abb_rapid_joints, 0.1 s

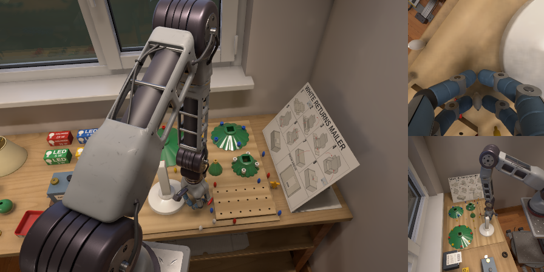R joints 14 62 127 1 -9 -72, 556 -92 42, 0 0 -100, 55 83 0, 1, tips 18 -7 147, 18 10 146, -18 14 147, -18 -12 147. Torso joints 546. Base. Camera 68 -199 908, 68 10 -73, 12 -99 -2
MoveAbsJ [14.2,61.8,127.5,1.2,-9.2,-71.7], vmax, fine, tool0;
g_MoveTo 1.0;
Set_thumb [18.4,-6.8,146.6];
Set_index [18.4,10.2,146.4];
Set_middle [-18.4,14.4,147.0];
Set_ring [-18.4,-12.1,146.9];
Set_torso [545.7];
Set_base [0.0,0.0,0.0];

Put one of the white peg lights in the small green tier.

MoveAbsJ [14.9,59.2,126.6,1.9,-5.6,-67.7], vmax, fine, tool0;
g_MoveTo 0.0;
Set_thumb [18.4,-4.9,146.6];
Set_index [18.4,5.7,146.4];
Set_middle [-18.4,13.9,146.1];
Set_ring [-18.4,-12.1,146.1];
Set_base [0.0,0.1,0.0];
